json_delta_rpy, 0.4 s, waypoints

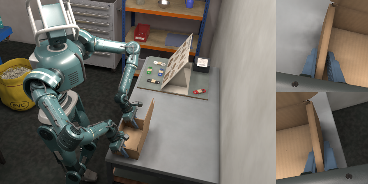R 448 -198 22, 52 -4 -86, -5 -100 2, 9. L 451 21 24, 48 -3 -88, -6 -100 0, 21. Base. Camera 673 -1051 1174, -16 76 -63, 97 23 3

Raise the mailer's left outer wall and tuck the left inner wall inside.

{"right": {"position": {"x": -1.0, "y": -0.9, "z": -11.0}, "rotation": {"roll": -1.1, "pitch": -1.5, "yaw": 0.2}, "grip": 0.00}, "left": {"position": {"x": 9.2, "y": 8.7, "z": -23.8}, "rotation": {"roll": 1.9, "pitch": -4.3, "yaw": 0.9}, "grip": 0.01}, "base": {"forward": 0.2, "left": -0.3, "turn_left": -0.1}}
